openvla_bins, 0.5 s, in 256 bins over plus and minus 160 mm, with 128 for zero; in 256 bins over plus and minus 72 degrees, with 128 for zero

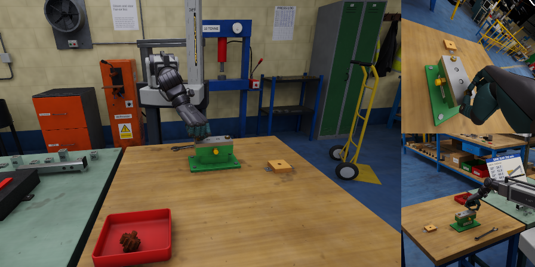R -8 26 768, 2 93 37, 74 24 -62, 0, tips 18 34 104, 19 61 104, 7 32 74, -8 28 68, -17 30 58. Base. Camera 394, -2 -93 -36

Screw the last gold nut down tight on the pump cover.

127 127 129 130 223 165 0 128 128 128 128 128 128 128 129 126 128 128 126 128 129 127 128 128 128
